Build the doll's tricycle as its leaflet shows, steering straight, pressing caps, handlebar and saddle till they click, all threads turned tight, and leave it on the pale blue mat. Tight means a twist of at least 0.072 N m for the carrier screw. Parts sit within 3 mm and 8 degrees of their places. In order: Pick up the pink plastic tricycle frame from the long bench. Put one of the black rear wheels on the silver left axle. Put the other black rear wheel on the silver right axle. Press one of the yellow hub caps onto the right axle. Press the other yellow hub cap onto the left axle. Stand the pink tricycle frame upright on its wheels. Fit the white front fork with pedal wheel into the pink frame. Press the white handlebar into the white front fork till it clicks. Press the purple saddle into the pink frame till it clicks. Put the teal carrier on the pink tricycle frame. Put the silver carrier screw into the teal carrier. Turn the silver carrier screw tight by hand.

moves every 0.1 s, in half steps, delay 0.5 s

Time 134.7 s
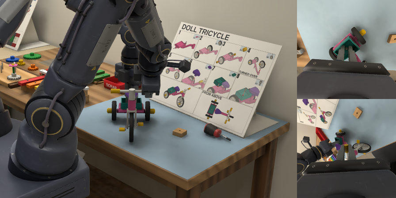C522 R503621569497577564503564423012e488528472 L490645605499600500583500444012e423547607

L498500501500394500500e510492474
L499500498502394499500
L497498500500394500500
L497498500500394500500
L498498501500416500500
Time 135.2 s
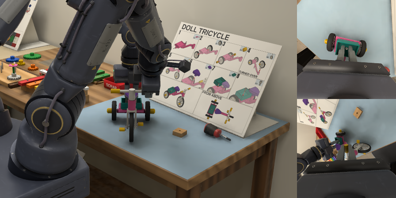C522 R503621569497577564503564423012e488528472 L490645605499600500593501537012e426543599

L499498498502456499500
L497498500502488499500
hold
L497498500500500500488
hold
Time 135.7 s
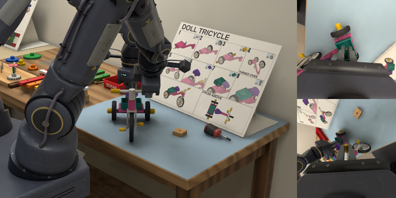C522 R503621569497577564503564423012e488528472 L490645605500600500523500597012e429541591

hold
hold
hold
hold
hold
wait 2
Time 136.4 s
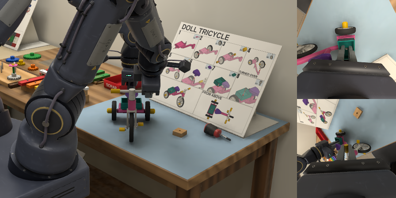C522 R503621569497577564503564423012e488528472 L490645605500600500511500599012e429540590

hold
L497500500500520500500
L497500500500562500500e493508529
L498500501500594500500
L498500501500604500500
L497500500498608501500
L497500500498606501500
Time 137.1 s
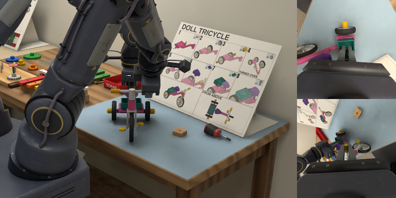C522 R503621569497577564503564423012e488528472 L490645605500600500513500599008e429540590

L497500500500608500500
L497500500500606500500
L497500500500608500500e489518537
L497500500498608501500
L497500500498604501500
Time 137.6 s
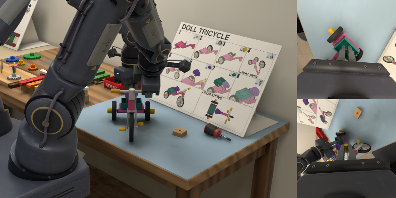C522 R503621569497577564503564423012e488528472 L490645605500600500585500553008e426543599

L497500500500604500500
L497500500500606500500
L497500500500606500500
L497500500500608500500e493524529
L497500500500608500500
